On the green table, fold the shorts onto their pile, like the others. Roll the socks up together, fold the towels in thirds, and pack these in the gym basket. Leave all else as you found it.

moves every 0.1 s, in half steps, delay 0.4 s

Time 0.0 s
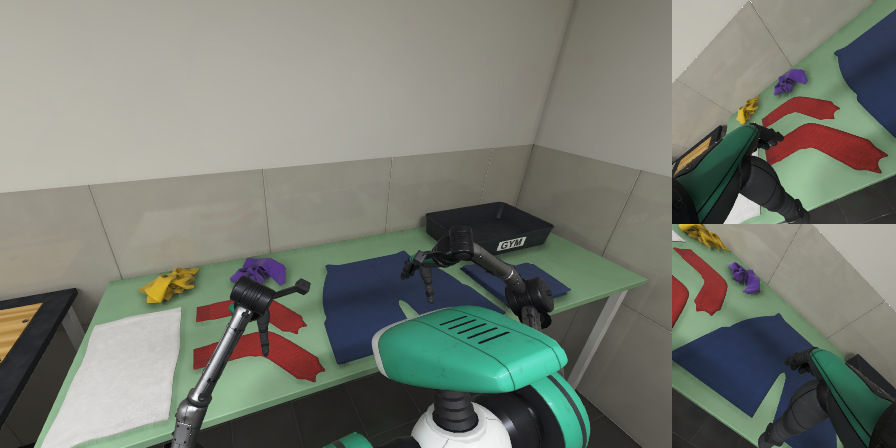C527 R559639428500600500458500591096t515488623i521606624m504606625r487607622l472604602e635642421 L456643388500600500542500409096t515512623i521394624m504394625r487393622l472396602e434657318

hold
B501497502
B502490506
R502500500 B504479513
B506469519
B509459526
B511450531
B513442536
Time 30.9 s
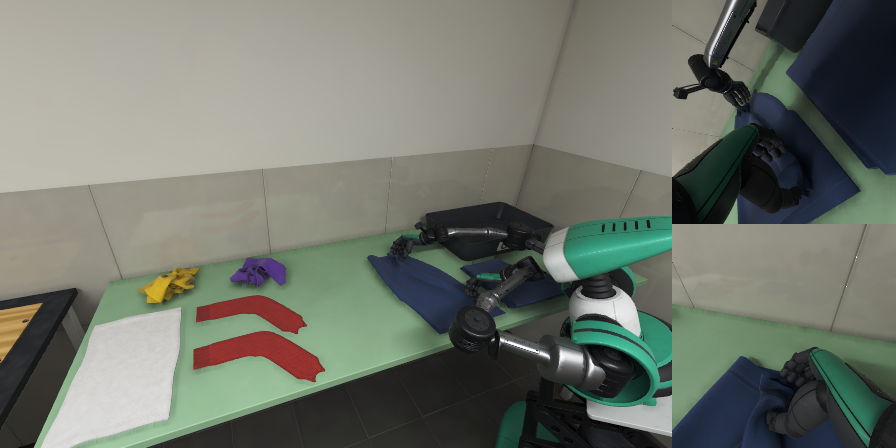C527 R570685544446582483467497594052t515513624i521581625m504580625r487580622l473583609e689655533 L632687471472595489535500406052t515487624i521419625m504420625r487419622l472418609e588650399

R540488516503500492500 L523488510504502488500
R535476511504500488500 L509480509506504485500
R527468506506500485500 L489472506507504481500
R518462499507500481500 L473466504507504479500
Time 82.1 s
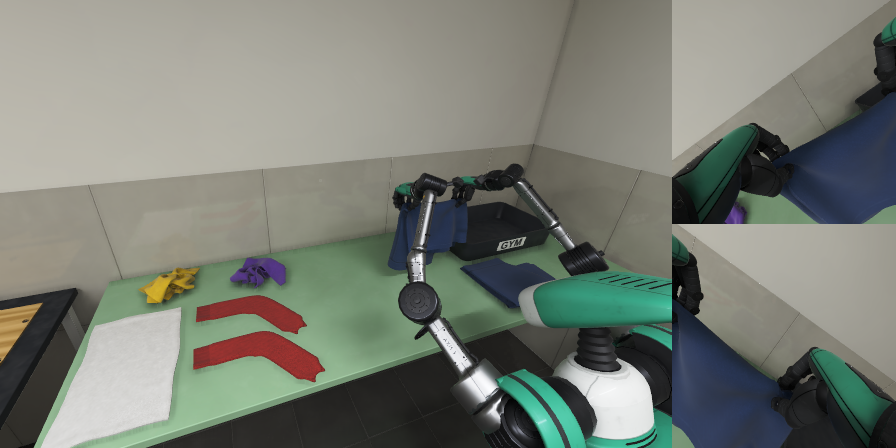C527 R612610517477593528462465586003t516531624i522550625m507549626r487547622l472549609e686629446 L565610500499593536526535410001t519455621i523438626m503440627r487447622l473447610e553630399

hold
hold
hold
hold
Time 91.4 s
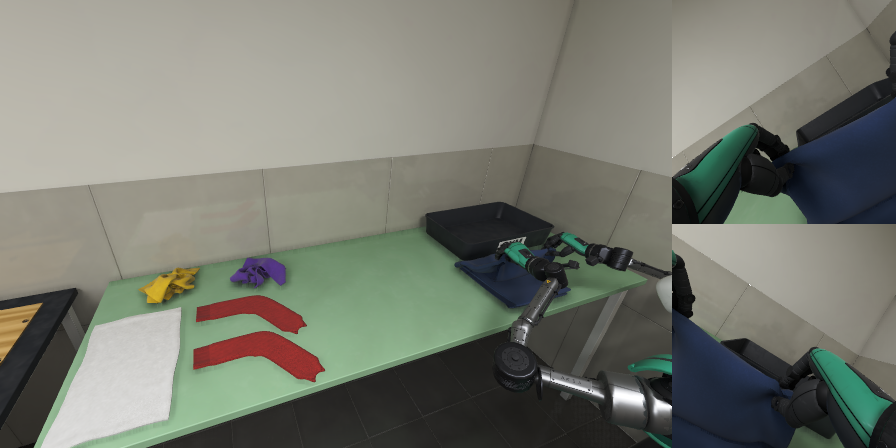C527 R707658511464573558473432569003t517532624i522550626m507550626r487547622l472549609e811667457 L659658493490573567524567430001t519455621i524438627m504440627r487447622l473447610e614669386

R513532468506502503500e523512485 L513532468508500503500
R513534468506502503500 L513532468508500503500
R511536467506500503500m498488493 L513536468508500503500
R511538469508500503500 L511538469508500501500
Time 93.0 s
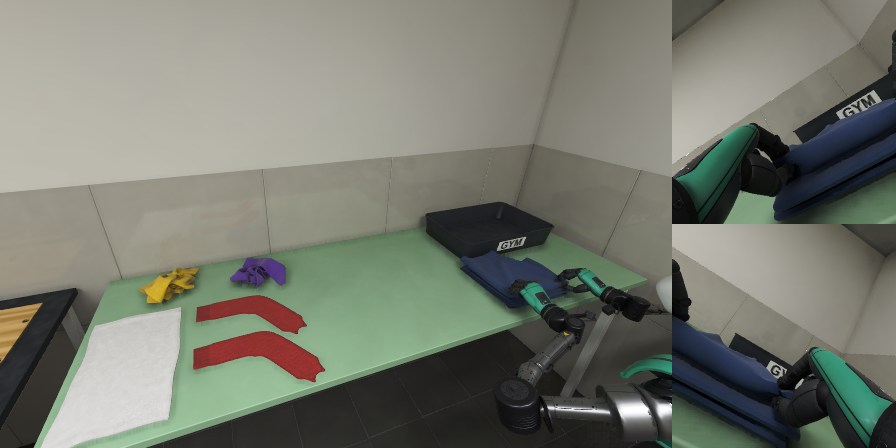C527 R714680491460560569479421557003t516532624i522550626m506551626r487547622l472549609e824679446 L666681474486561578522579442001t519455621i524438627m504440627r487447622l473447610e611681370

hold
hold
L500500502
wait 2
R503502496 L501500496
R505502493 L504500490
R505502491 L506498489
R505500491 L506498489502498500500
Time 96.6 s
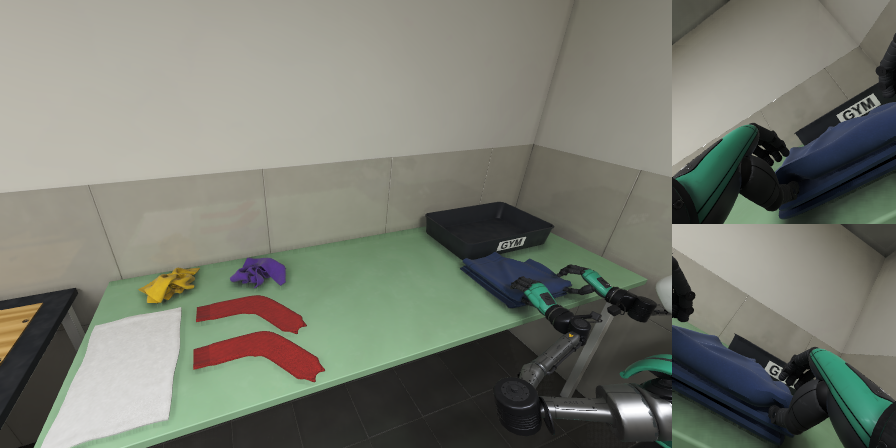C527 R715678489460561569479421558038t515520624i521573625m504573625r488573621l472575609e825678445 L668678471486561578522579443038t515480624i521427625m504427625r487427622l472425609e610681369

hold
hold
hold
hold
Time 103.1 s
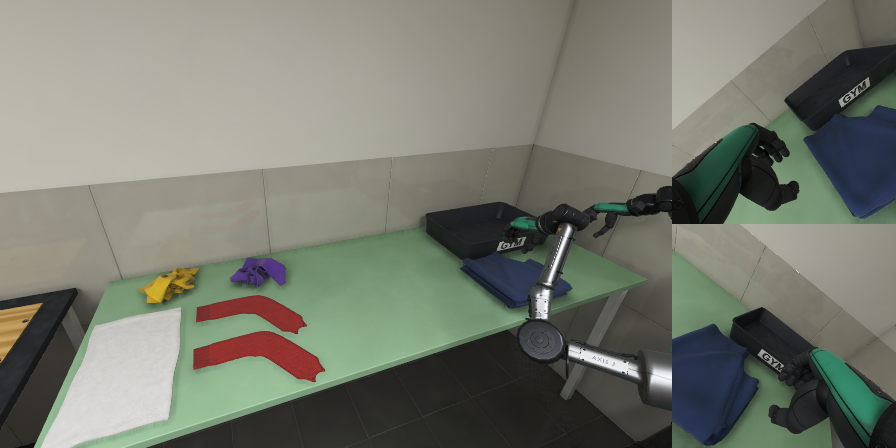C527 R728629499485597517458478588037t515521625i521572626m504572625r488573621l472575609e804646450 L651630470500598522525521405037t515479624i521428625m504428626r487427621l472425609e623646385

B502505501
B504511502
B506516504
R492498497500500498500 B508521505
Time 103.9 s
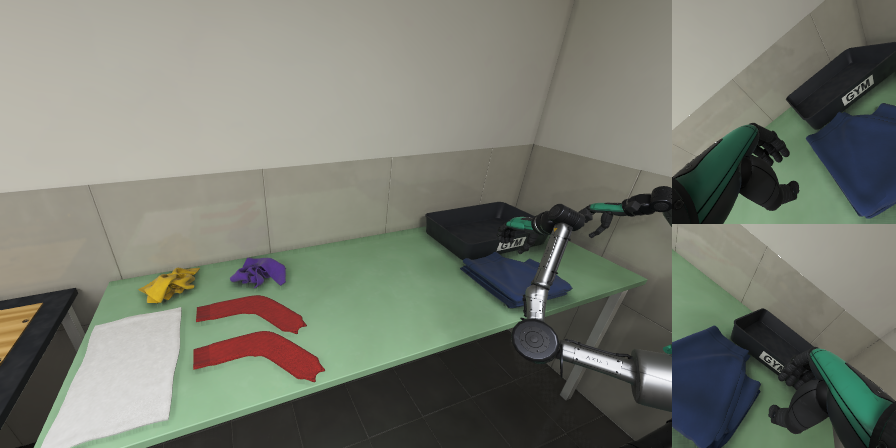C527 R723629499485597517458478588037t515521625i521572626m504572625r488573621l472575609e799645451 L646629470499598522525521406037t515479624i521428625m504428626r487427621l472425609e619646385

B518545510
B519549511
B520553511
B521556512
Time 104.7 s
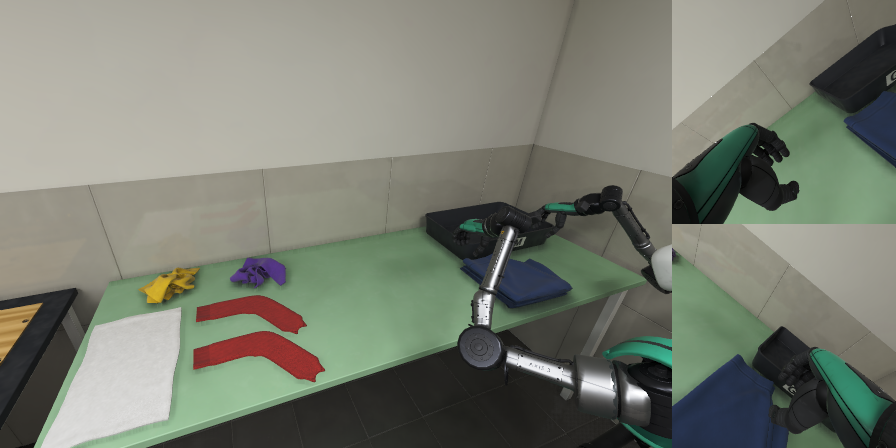C527 R682629498485597516453478586037t515521625i521572626m504572625r488573621l472575609e760645454 L606629466498598522530521407037t515479624i521428625m504428626r487427621l472425609e583646379

B527570515
B528572515
B528573516
B528574516
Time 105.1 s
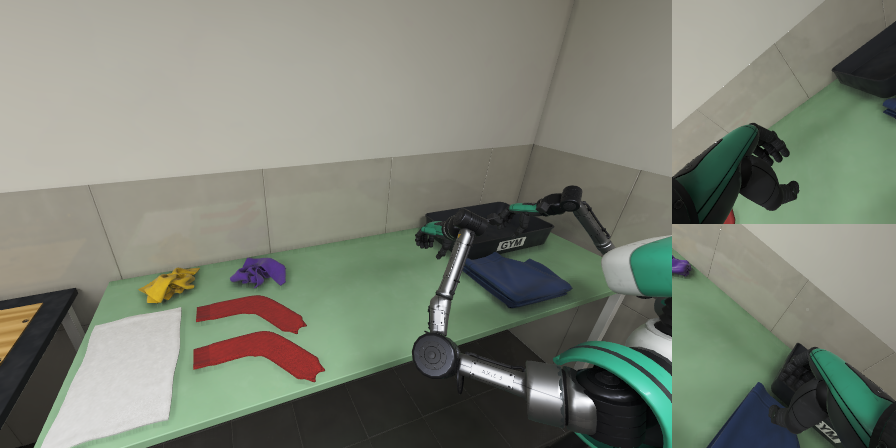C527 R649629496484597516450478584037t515521625i521572626m504572625r488573621l472575609e729645455 L575629461497598522533521408037t515479624i521428625m504428626r487427621l472425609e555646374

B528575516
B529575516
B528575516
B528574516
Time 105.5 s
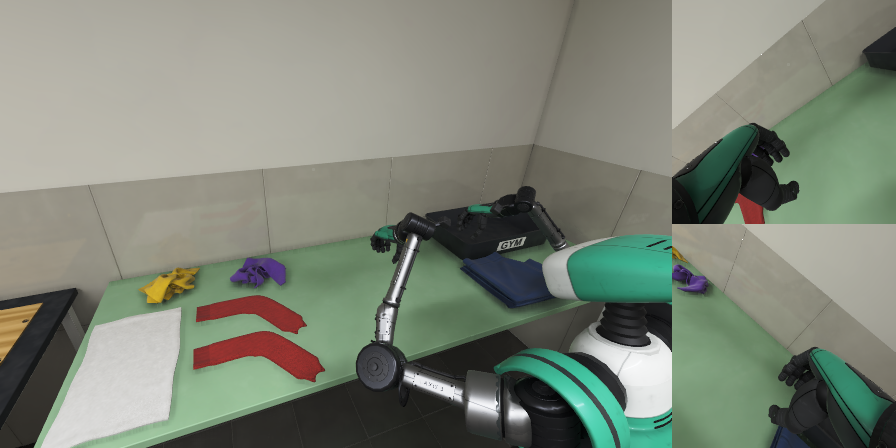C527 R612629492484597515447478582037t515521625i521572626m504572625r488573621l472575609e693645455 L539629454497598522537521410037t515479624i521428625m504428626r487427621l472425609e523646366

B528574516
B528572516
B527571515
B526568515
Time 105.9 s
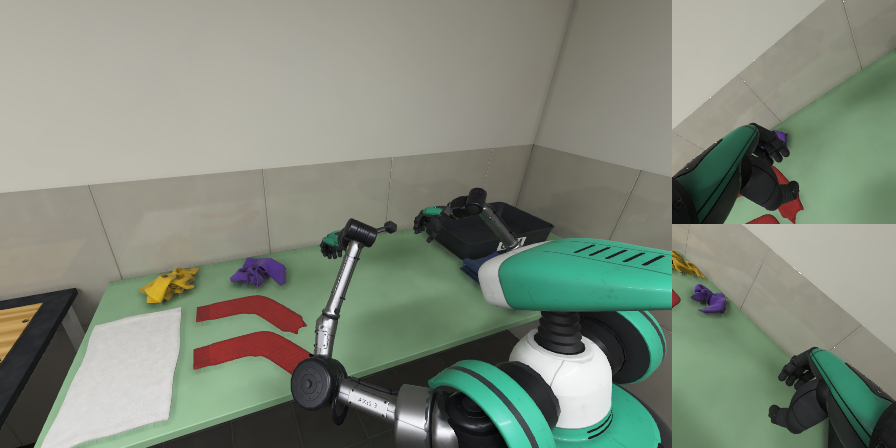C527 R572629486483597515443478579037t515521625i521572626m504572625r488573621l472575609e656645452 L501629445496598522541521411037t515479624i521428625m504428626r487427621l472425609e490646356

B525566514
B524563514
B523561513
B522557513
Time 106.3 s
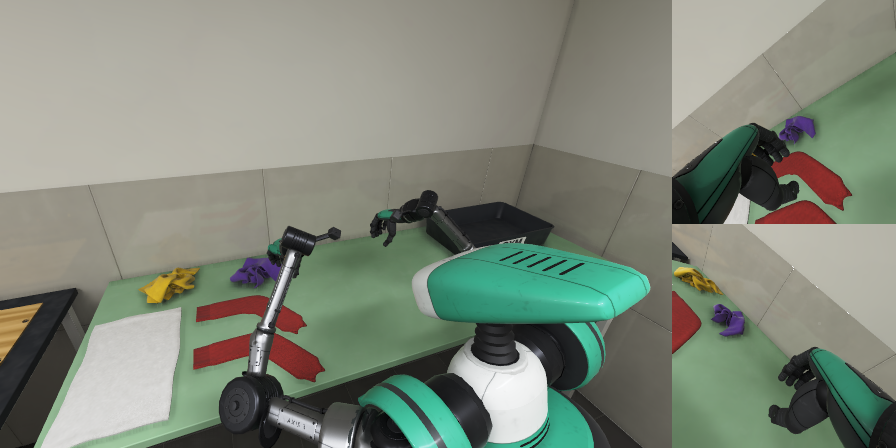C527 R535629479483598514439478577037t515521625i521572626m504572625r488573621l472575609e620645449 L466629434495598521545521413037t515479624i521428625m504428626r487427621l472425609e458646345

B521554511
B519550511
B517546510
B516541509
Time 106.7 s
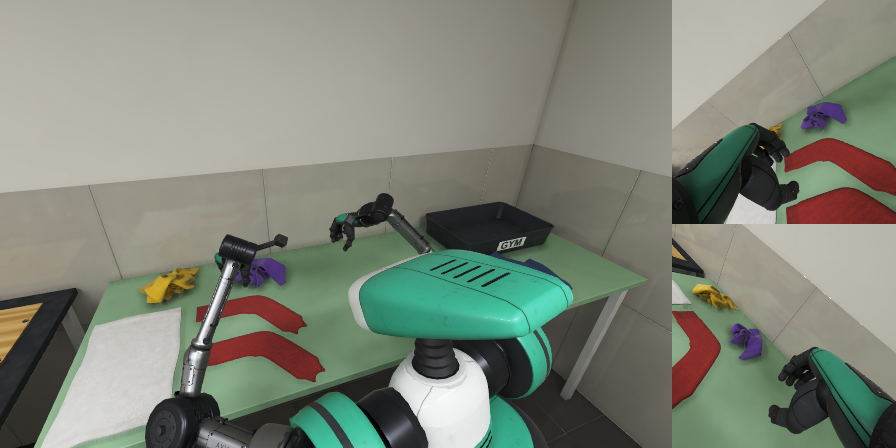C527 R502629471482598513436478574037t515521625i521572626m504572625r488573621l472575609e588645444 L434629423494598521548521415037t515479624i521428625m504428626r487427621l472425609e430646334

B515536507
B513532507
B510527506
B508522505
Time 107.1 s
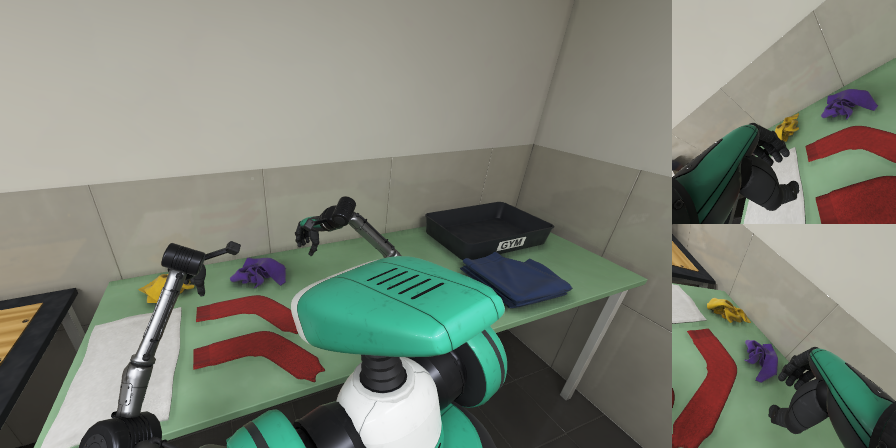C527 R475629464482598513434478572037t515521625i521572626m504572625r488573621l472575609e562645440 L410629414493598521551521417037t515479624i521428625m504428626r487427621l472425609e408646325

B506517504
B505512503
B503506501
hold
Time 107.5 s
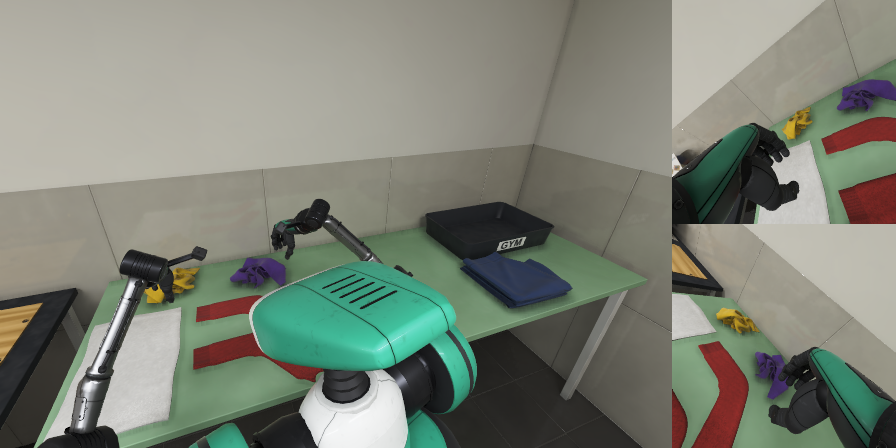C527 R459629459482598512433478571037t515521625i521572626m504572625r488573621l472575609e546645436 L394629408493598521553521418037t515479624i521428625m504428626r487427621l472425609e394646318

hold
hold
hold
hold
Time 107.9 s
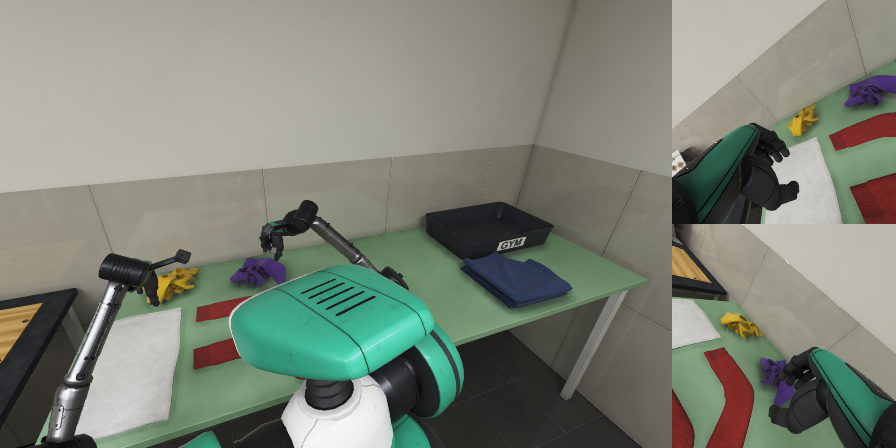C527 R452629456481598512432478570037t515521625i521572626m504572625r488573621l472575609e540645435 L388629405493598521553521418037t515479624i521428625m504428626r487427621l472425609e389646316

hold
hold
hold
hold
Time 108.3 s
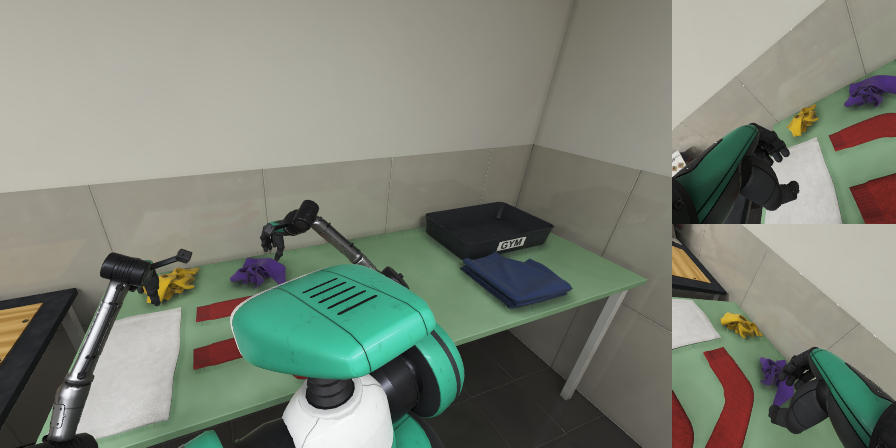C527 R453629456481597512432478570037t515521625i521572626m504572625r488573621l472575609e540645435 L388629405493598521553521418037t515479624i521428625m504428626r487427621l472425609e389646316

hold
R502506500500492500500t500498500i500503500m500503500r500503500l500502500 L500506510t500502500i500497500m500497499r500497500l500498500
R504512501500484498500 L503512523498502500500
R506522503501474496500l500502500 L506522537496504499500i500498500l500498500
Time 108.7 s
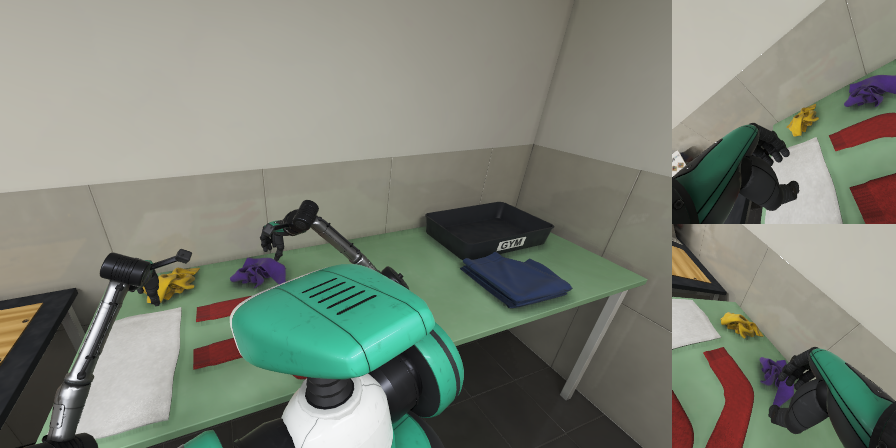C527 R452629457481597512432478570037t515521625i521572626m504572625r488573621l472575609e540645435 L388629405493598521553521418037t515479624i521428625m504428626r487427621l472425609e389646316

R505528505501466496500 L507526548496504499500m500499500
R505532505501462496500 L506530554496504499500
R506532503501460496500 L506532554496504501500
R506530503501460496500 L506530554496506501500
R506530503501460496500 L506530554496506499500
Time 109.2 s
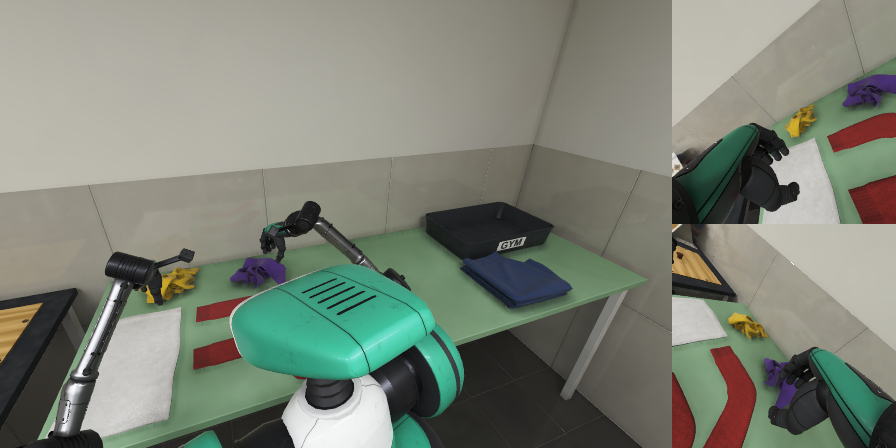C527 R453631457482598511425479563041t515519625i521575626m504575625r488576621l472577609e542647435 L389631409493598519552520417041t515481624i521425625m504425625r487424621l472423609e390646318

R506530503501462496500 L506530554498504500500
R506532503499462496500 L506532554498504500500
R504532501501460496500 L506530552496504499500
R504532501501460496500 L506530552496504499500
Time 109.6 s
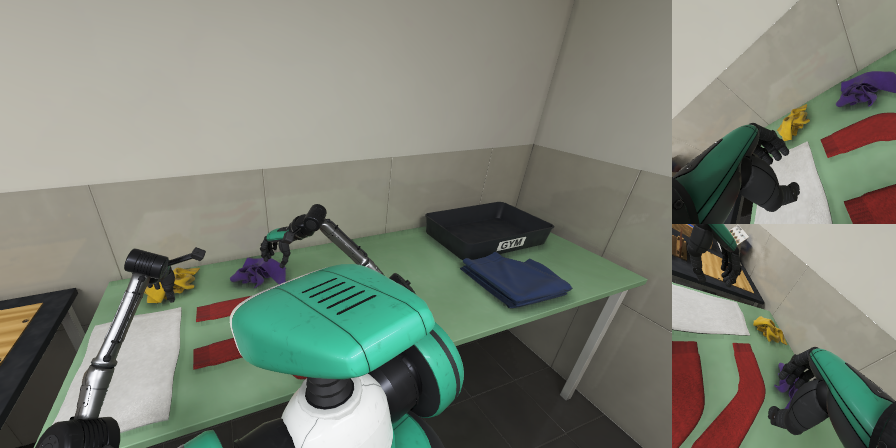C527 R454638457482598506410482540041t515519625i521575626m504575625r488576621l472577609e546651434 L390638420494599516550517415041t515481624i521425625m504425625r487424621l472423609e393647325

R504532501501460494500 L506530554496504501500
R504530503501462494500 L506532554498506502500
R504530503501462496500 L508532552498506500500
R502532500501462496500 L509536548496504499500
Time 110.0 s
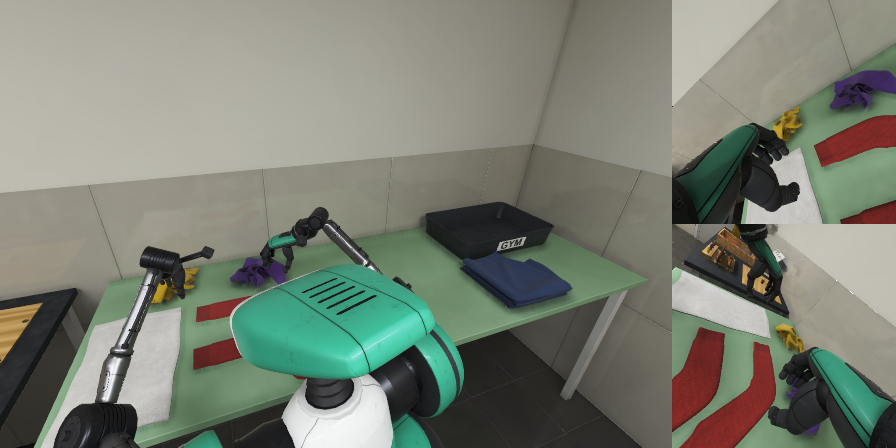C527 R455644458484599502402484514041t515519625i521575626m504575625r488576621l472577609e546653433 L391644431495599513547514413041t515481624i521425625m504425625r487424621l472423609e397647332

R502536498501460494500 L511536544496504499500
R502538498503460494500 L514538543496506499500
R500540498503462496500 L514540541498506500500
R500542498503462496500 L517542537498506500500
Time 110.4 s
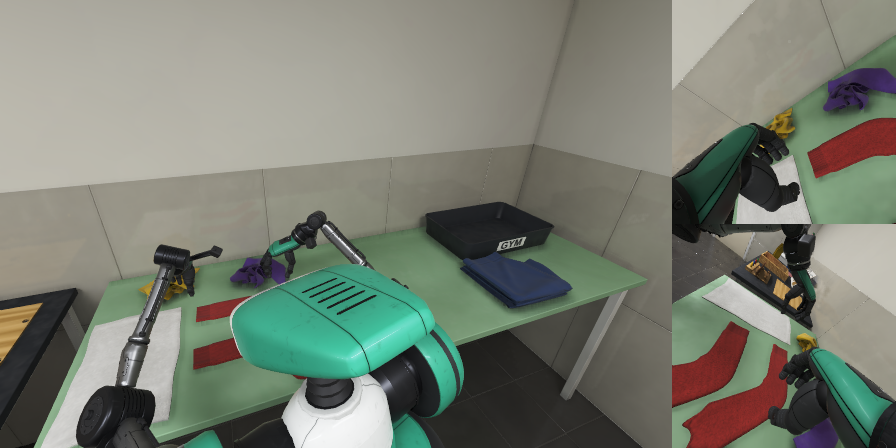C527 R456651458488599499402488486041t515519625i521575626m504575625r488576621l472577609e544655433 L392651442496599511543511411041t515481624i521425625m504425625r487424621l472423609e402646340

R501544496503460496500 L517546535496504499500
R499544496503460494500 L519546535496506497500
R499542496503462494500 L519546535496506497500
R498544498503462496500 L519548535496506499500
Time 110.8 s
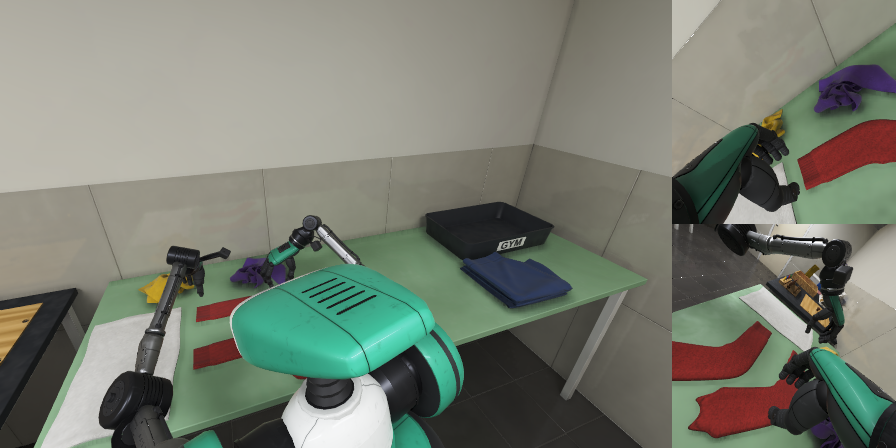C527 R456659458492600497409491460041t515519625i521575626m504575625r488576621l472577609e540655432 L395659450497600507540508409041t515481624i521425625m504425625r487424621l472423609e407645346

R499558496503464496500 L517556533496504499500
R500570498503468496500 L516564529e529496521
R500560498503476496500 L511556520498500500500e522494516
R500540500502486498500 L504534513e515494510
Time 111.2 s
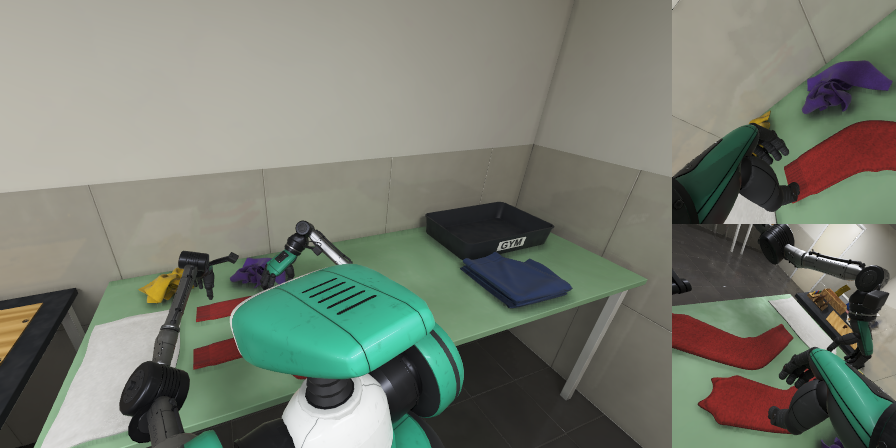C527 R456668457496600497423495436041t515519625i521575626m504575625r488576621l472577609e534655432 L398669458498600504537505407041t515481624i521425625m504425625r487424621l472423609e414645351

R500518498 L501514504500500500500
R500506498500498500500
hold
L500498500
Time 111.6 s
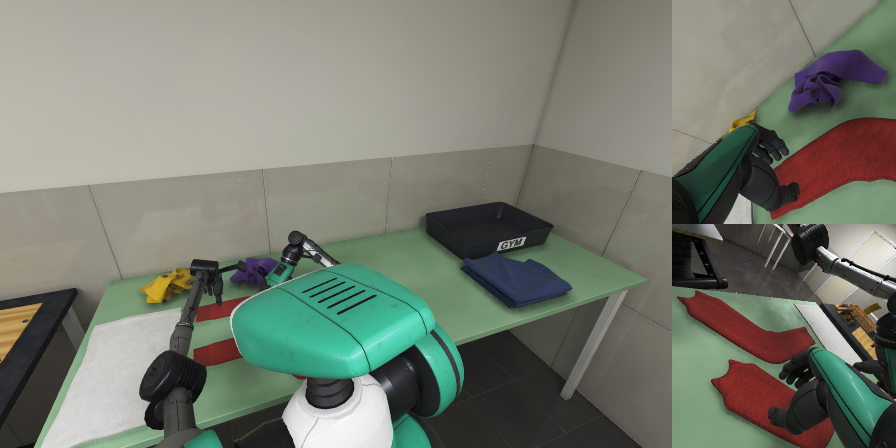C527 R456680457499600498439497421041t515519625i521575626m504575625r488576621l472577609e530657431 L402681463499600501535502406041t515481624i521425625m504425625r487424621l472423609e420643356

hold
hold
R500504498 L500504500
R499514496 L500514502
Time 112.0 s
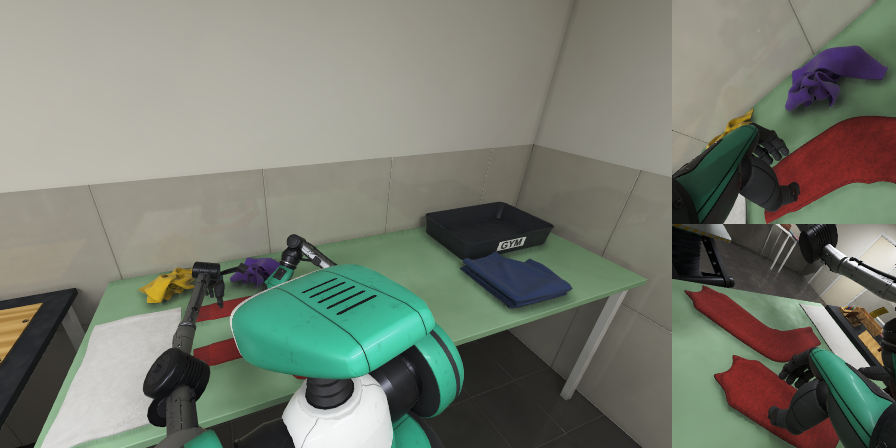C527 R456683457499600498442498419041t515519625i521575626m504575625r488576621l472577609e529657430 L402683464499600501535502406041t515481624i521425625m504425625r487424621l472423609e421643357

R495524493 L500524502
R495526493 L500528502
R495522493 L500524502
L500514502
R500500498 L500506500
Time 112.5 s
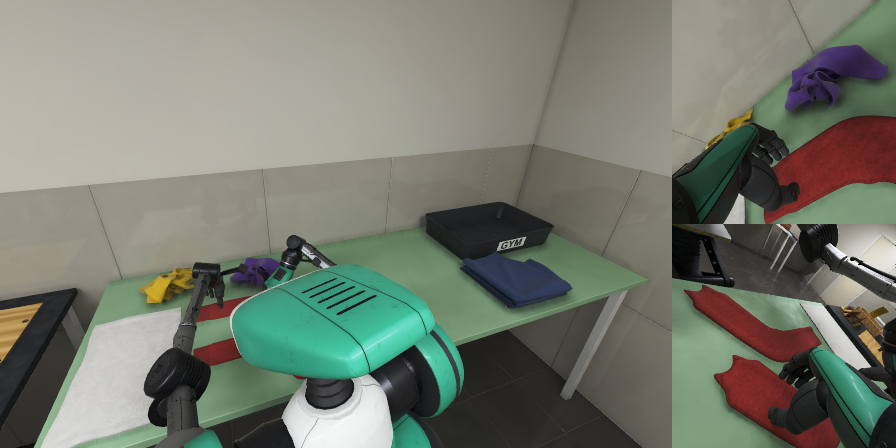C527 R456684456499600498442498419041t515519625i521575626m504575625r488576621l472577609e529658430 L402684464499600502535502406041t515481624i521425625m504425625r487424621l472423609e422643357

R502498500 L500504500
R500502500 L500506498
R500506500 L502506500
L500506500
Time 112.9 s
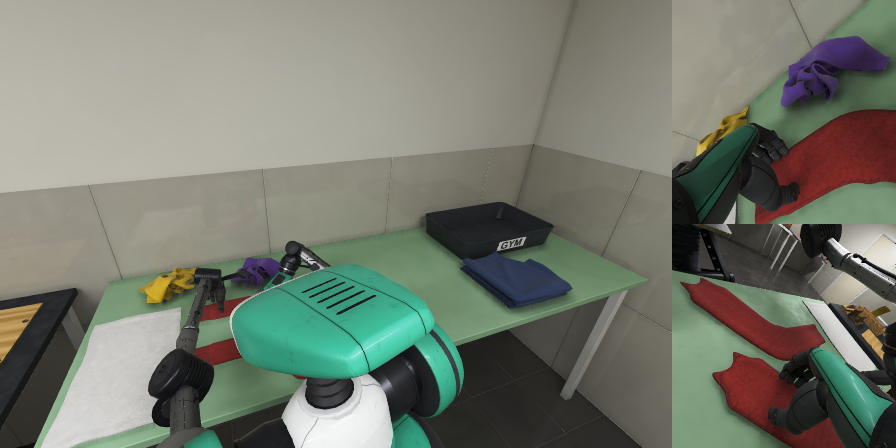C527 R455688455499600498442498419041t515519625i521575626m504575625r488576621l472577609e530660429 L402689465499600501535502406041t515481624i521425625m504425625r487424621l472423609e423645358

R500504500 L500504500
R500504500 L500504498
R500506498 L500506500
R500504498 L500506500
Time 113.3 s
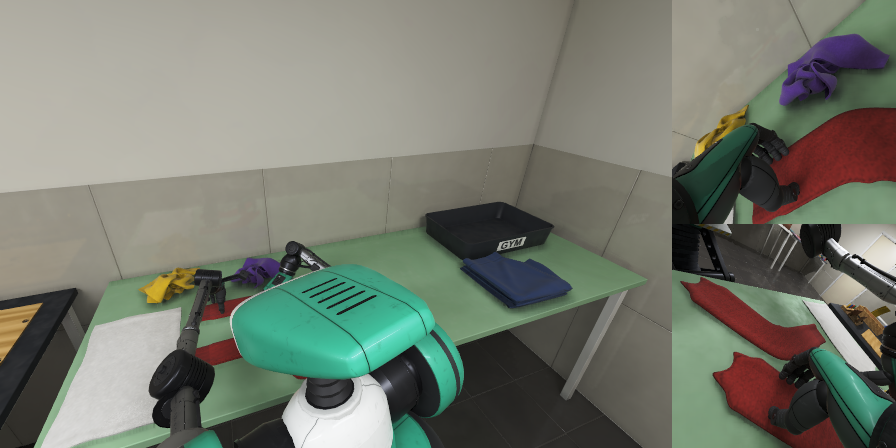C527 R455689455499600498442498419041t515519625i521575626m504575625r488576621l472577609e530660429 L402690465499600501535502406041t515481624i521425625m504425625r487424621l472423609e423645357

R500504500 L500506500
R500504500
Lt500502500
hold
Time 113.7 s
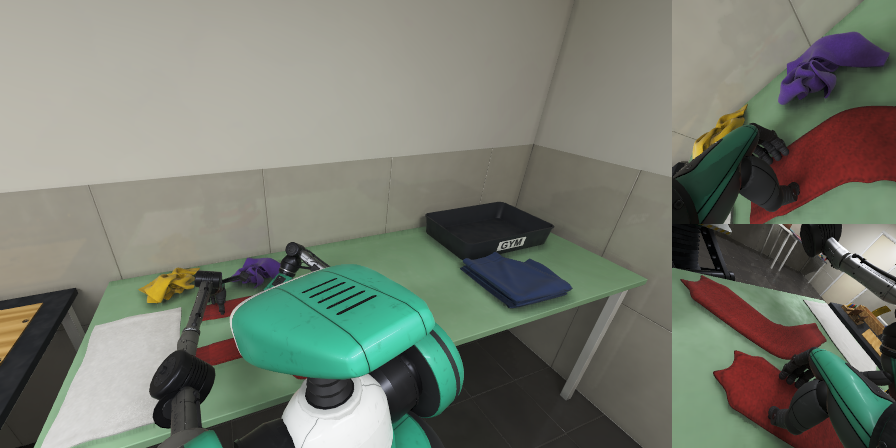C527 R455690455499600498442498419041t515519625i521575626m504575625r488576621l472577609e530660429 L402691465499600502535502406041t515481624i521425625m504425625r487424621l472423609e423646358

Lt501502501
hold
Rt500503500i500496500m500498500r500498500l500498500 Lt500499501i500502500m500502500r500502500l500504500
Rt500506500i500494500m500495500r500495500l500496500 Lt500496500i500505500m500504500r500504500l500506500
R500504502i500494500l500496500 Lt500495500m500504500r500504500l500506500
Rt500505500i500493500m500495500r500495500l500496500 L498508500i500505500m500504500r500504500l500506500
R500504500500500500500t500505500i500493500m500495500r500495500l500495500 Lt501495500i500505500m500504500r500504500l500505500
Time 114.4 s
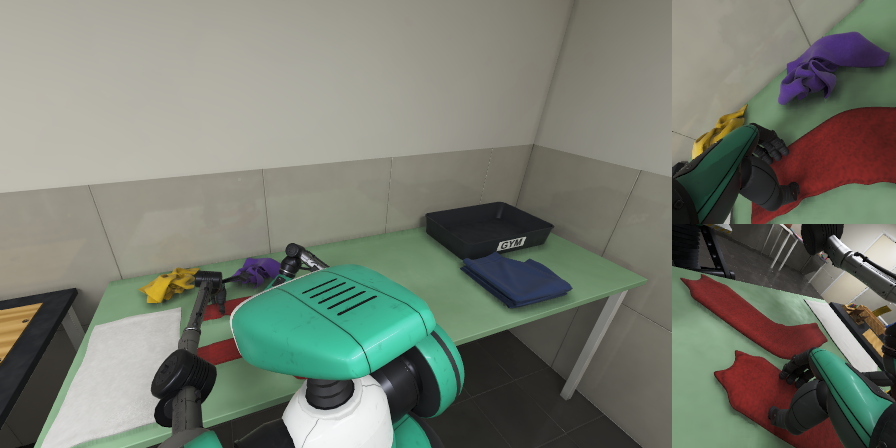C527 R455690455499600498442498419041t515519624i521575626m504575625r488576621l472577609e530661429 L402691465499600502535502406041t515480624i521425625m504425625r487424621l472423609e424645358

Ri500493500m500495500r500495500l500495500 Lt501495500i500505500m500504500r500504500l500505500
Rt501505500i500493499m500495500r500495500l500495500 Lt501495500i500505500m500504500r500504500l500505500
R498506502t501505500i500493499m500495500r500495500l500495500 L498506500t501495500i500505500m500504500r500504500l500505500
Rt501505500i500494500m500495500r500495500l500494500 Lt500495500i500505500m500504500r500504500l500505500
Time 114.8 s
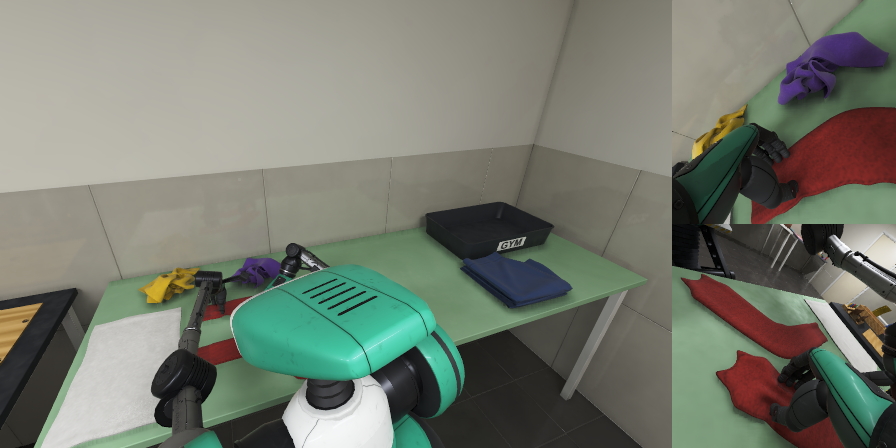C527 R455690455499600498442498419030t515524625i521568626m504570625r488570621l472573609e530661429 L402691465499600501535502406033t514477625i521430625m504429625r487429621l472430609e424645358

Rt500505500i500496500m500495500r500495500l500494500 Lt500494500i500505500m500504500r500504500l500505500
R500504500t500505500i500495500m500495500r500495500l500494500 Lt500495500i500505500m500504500r500504500l500505500
Rt500506500i500494500m500495500r500495500l501494500 L498508500t500494500i500505500m500504500r500504500l500505500
Rt500506500i500494500m500495500r500495500l501494500 Lt500494500i500506500m500504500r500504500l500505500
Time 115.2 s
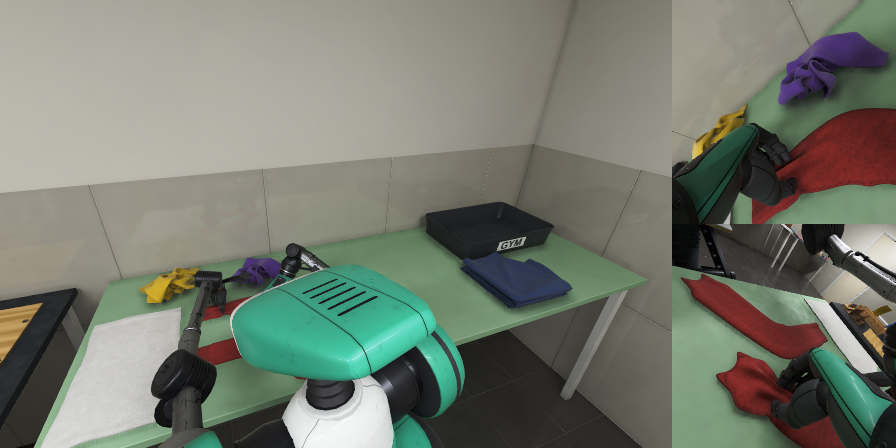C527 R455690455499600499442498419018t515528625i521559625m504564625r488564621l472566609e530661429 L402691465499600501535502406023t515473625i521436625m504434625r487434621l472436609e424645358

R500506500t500506500i500493499m500495500r500495500l500494500 L498508500t501493499i500506499m500505500r500504500l500505500
Rt500507500m500495500r500495500l500494500 Lt501493499i500507499m500505500r500504500l500505500
Rt500503499m500494499r500495500l500494500 Lt500494499i500506499m500505500r500504500l500505500
R500506502i500498499m500494499r500495500 Li500506499m500505500r500504500
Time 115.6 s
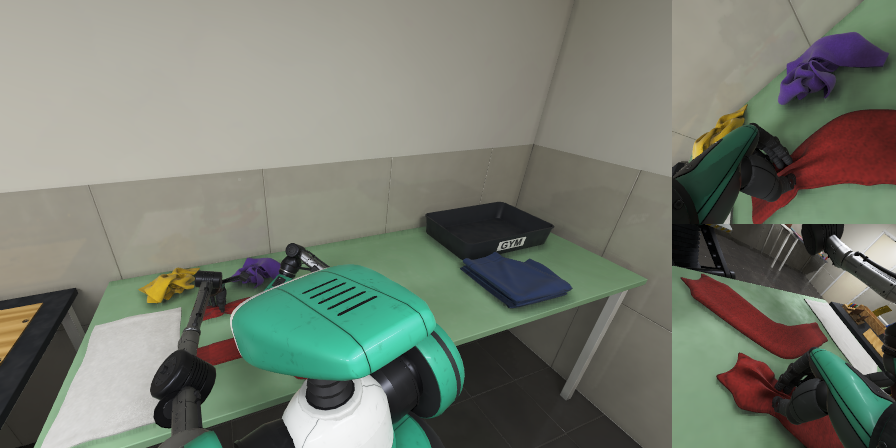C527 R455690455499600499442498419006t515534625i521553626m504558625r488557622l472558610e530661429 L402691465499600502535502406012t514468625i521442626m504439625r487439621l472443609e424646358

Rt500507498i500497499m500499499r500496500 Lt500499500i500502500m500505500r500504500
Rt502521494i499491497m500497498 Lm500506499r500504500
Rt504534486i498485493m501493496 L498508500m500506499r500504500
Rt505542479i498479490m501490495 Lt501490497i499507498m500502499r500505500
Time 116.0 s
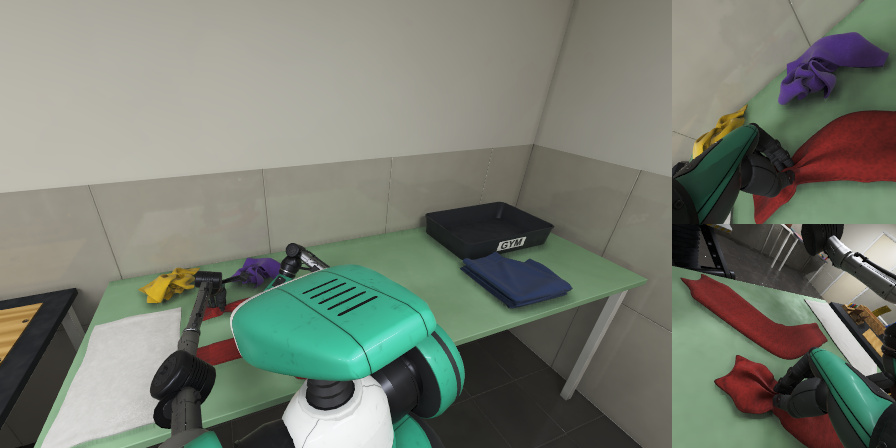C527 R455690455499600499442498419000t515536626i521550626m504552626r488551622l472551610e530661429 L402691465499600502535502406003t515463625i521447626m504445625r487444621l472449609e424646358

Rm501489494 Lt503475491i498514495m500505497
Lt505464483i498521491m501509495
Ri498478489 Lt506461480i498523489m501510494
hold
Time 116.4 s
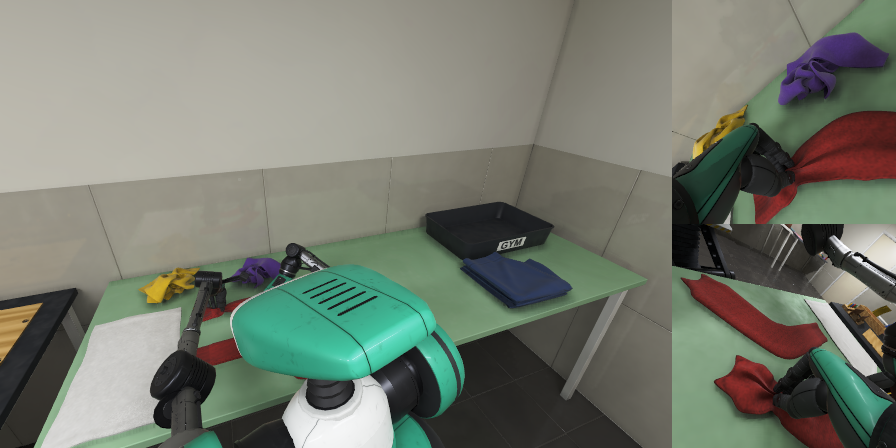C527 R455690455499600499442498419000t515537626i522550625m504552626r488548622l472549610e530661429 L402691465499600502535502406001t515464625i521448626m504449626r487449621l472451609e424646358

hold
Rt506540479
hold
hold
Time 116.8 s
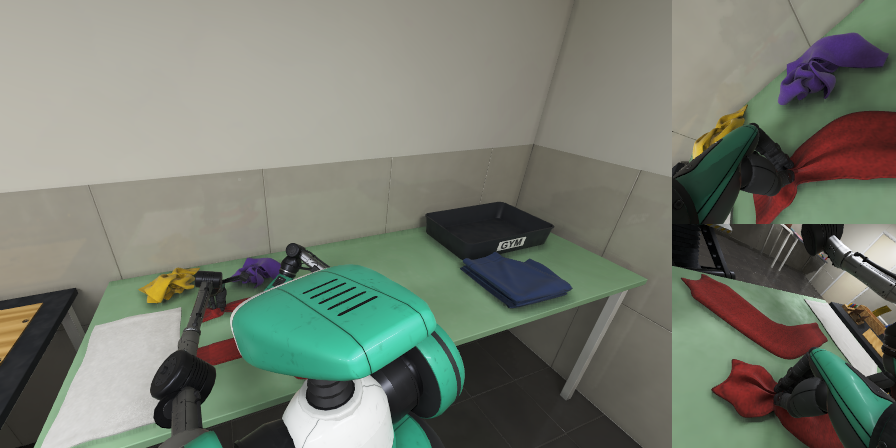C527 R455690455499600499442498419000t514538625i521551626m503551625r488547622l472549610e530661429 L402691465499600502535502406000t515463625i521449626m504450625r487453621l472451609e424646358

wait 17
R500492500 L500492500
R500476498 L500476498e487486494
R501452496 L501454496e477474490
R501436492 L502436490t505462480i497523489m501510495e472466488
R506430485 L507430481500500498500e464468482
R510434475e519474511 L510434473
R514444464e532478513 L514444462
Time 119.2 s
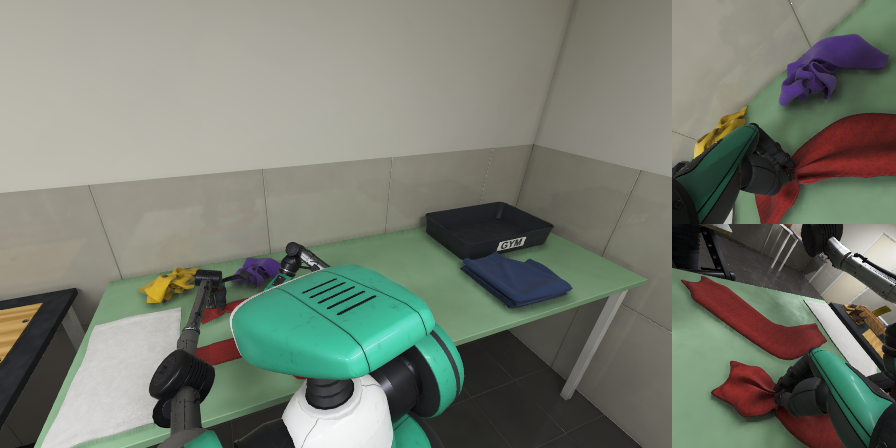C527 R455688455499600498442498419000t514540625i521551626m503551625r488547622l472549610e530660429 L402689465499600501535502406000t515462625i522449626m504450625r487453621l472451609e423645357

R517452454e541480512 L518452452t506461480
R521464445e542494506 L519464444
R521470441 L521470441i497524488m501511494
R524484437 L522482435e460522455
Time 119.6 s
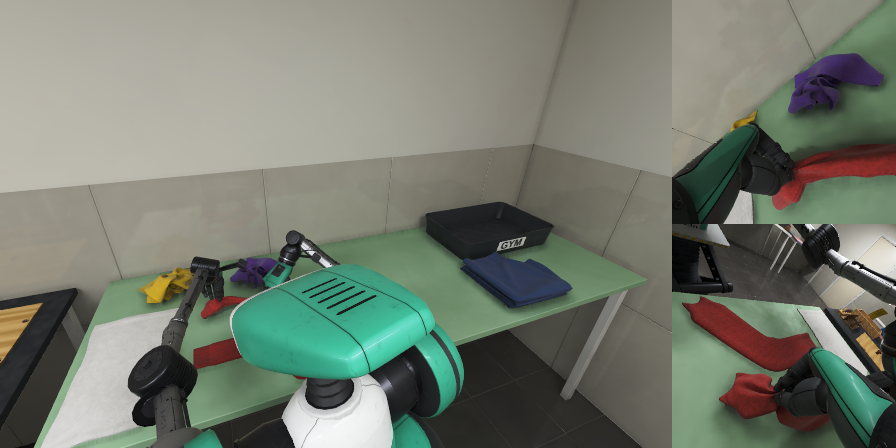C527 R456675452499600499442498419000t514540625i521551626m503551625r488547622l472549610e531656431 L403676462499600502535502406000t514462625i521448626m504450625r487453621l472451609e415639354

R526492435 L522490435
R526498435 L523500433t506462480
R526504435 L523504433
R524506435 L523506433
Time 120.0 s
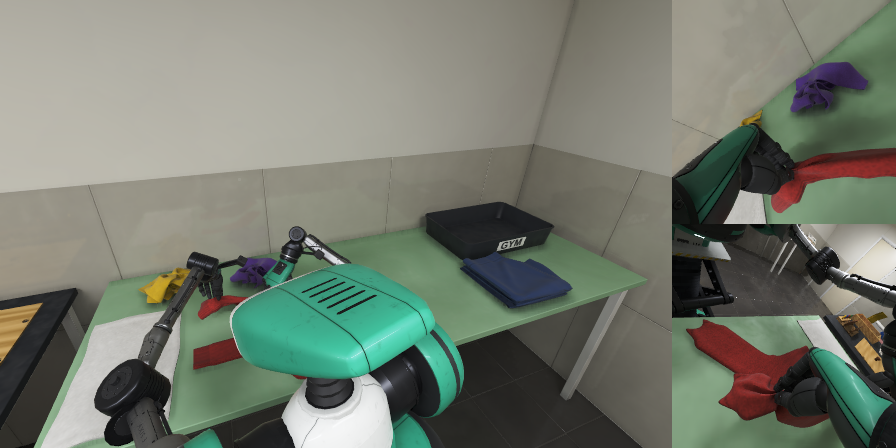C527 R460667442499600499442498419000t514540625i521551626m503551625r488547622l472549610e539654433 L407668451499600502535502406000t514461625i522448626m503450625r487453621l472451609e405640345

R524508437 L522506437
R518506452 L516506452
R511502469 L509504469
L504500486
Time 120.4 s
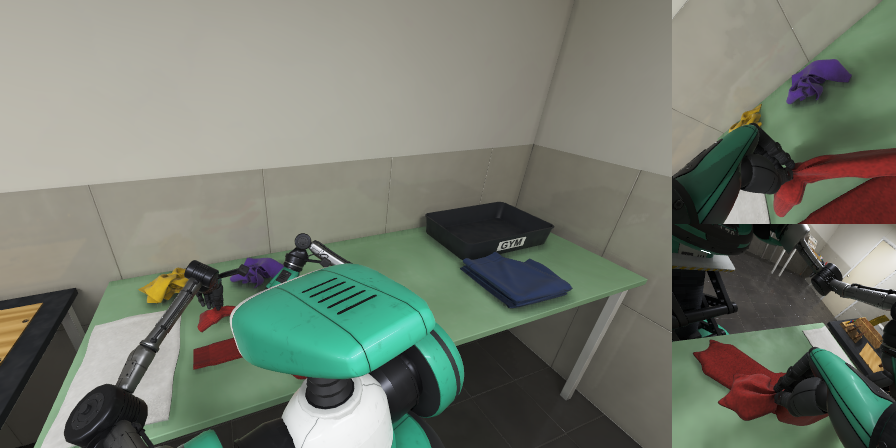C527 R465666429499600499442498419000t514540625i521551626m503551625r488547622l472549610e546657432 L412667438499600502535502406000t513460625i522449626m502450625r487453621l472451609e398645335

R503500496
hold
hold
R500500500
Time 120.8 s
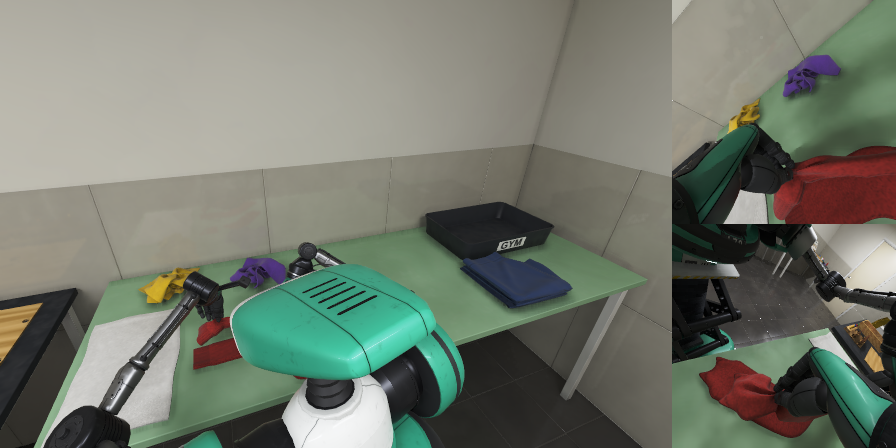C527 R468668419499600499442498419000t514540625i521551626m503551625r488547622l472549610e551660430 L415668428500600502535502406000t513460625i522449626m502450625r487453621l472451609e394648328

hold
hold
hold
hold
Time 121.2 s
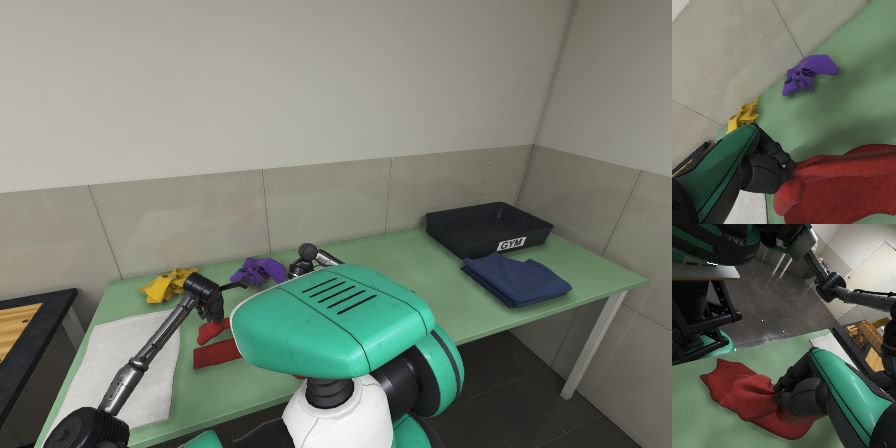C527 R469668418499600498442498419000t514540625i521551626m503551625r488547622l472549610e552660430 L415668427500600501535501406000t513460625i522449626m502450625r487453621l472451609e394648328

L500500500
R502502498499500496500 L500502500499500504500
R505506497495500491500 L500506498499500506500
R507510493490500486500 L502508498496500510500
R509512491488500484500 L503510496496500512500
R511516492487500482500 L503510496496500514500
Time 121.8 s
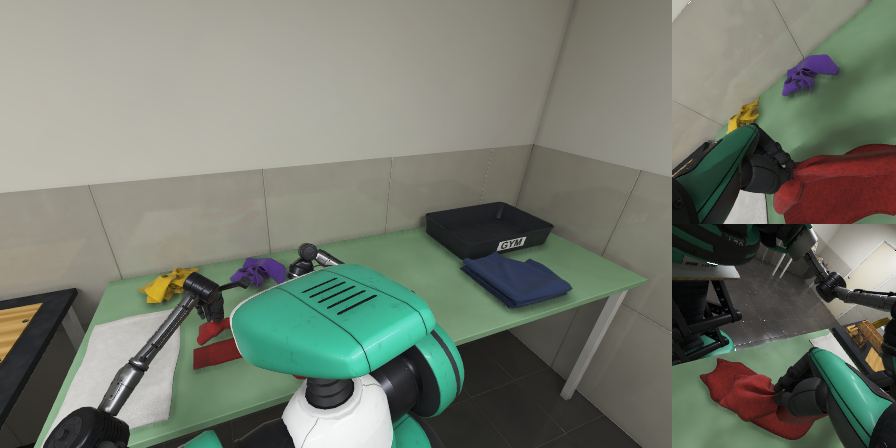C527 R469668418499600498442498419000t514540625i521551626m503551625r488547622l472549610e552660430 L415668427500600501535501406000t513460625i522449626m502450625r487453621l472451609e394648328

R511516492487500480500 L503510496496500512500
R509516491487500480500 L502512498496500512500
R509516493489500482500 L503512496496500512500e501492506
R507518493490500486500 L503516494496500510500
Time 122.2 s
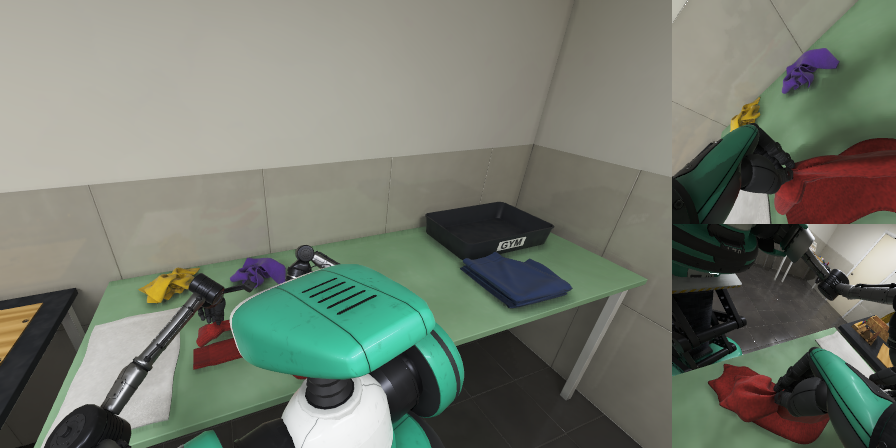C527 R470670417509599491441498419000t514540625i521551626m503551625r488547622l472549610e550660430 L415670427493600499535502406000t513460625i522449626m502450625r487453621l472451609e395647328

R505520491 L501520492497500508500
R504522490 L502526488
R501526492 L502528486
R499526494502500500500 L502530486
